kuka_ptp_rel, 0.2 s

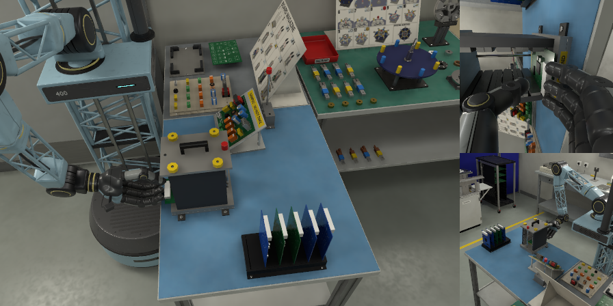R joints 5 64 -3 133 90 77 -17, 441 209 71, 3 96 -27, -2 -27 -96, 22, tips 0 -24 176, 30 21 178, 0 22 178, -30 22 178. Torso joints 629. Base. Camera 1102 378 928, -66 7 -75, 14 99 -4

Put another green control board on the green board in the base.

PTP_REL {A1 -0.81, A2 -0.02, A3 1.30, A4 0.22, A5 1.70, A6 -0.70, A7 -0.19}
